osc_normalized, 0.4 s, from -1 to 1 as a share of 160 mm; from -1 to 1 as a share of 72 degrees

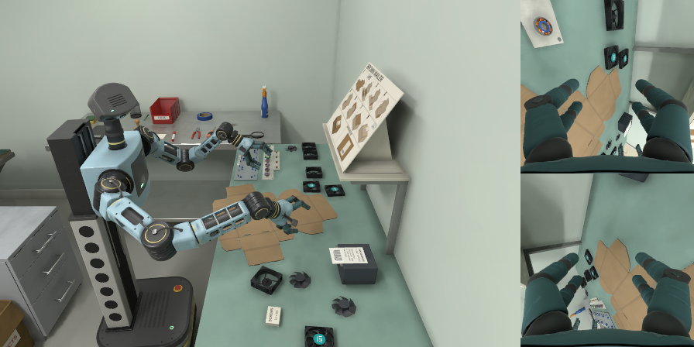R 702 -257 951, 67 46 -59, -49 -33 -81, 76, tips 19 -46 131, 19 46 131, -19 46 131, -19 -46 131. L 622 208 951, 78 -21 -59, 57 -16 81, 75, tips 19 46 131, 19 -46 131, -19 -46 131, -19 46 131. Base. Camera 509 -1251 1698, 6 87 -49, 100 -8 -3

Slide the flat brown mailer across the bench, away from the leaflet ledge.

[-0.021, 0.122, -0.350, 0.000, 0.000, 0.000, -0.37, 0.000, 0.000, 0.000, 0.000, 0.000, 0.000, 0.000, 0.000, 0.000, 0.000, 0.000, 0.000, 0.046, -0.137, -0.342, 0.000, 0.000, -0.008, -0.36, 0.000, 0.000, 0.000, 0.000, 0.000, 0.000, 0.000, 0.000, 0.000, 0.000, 0.000, 0.000, 0.000, 0.000, 0.000]
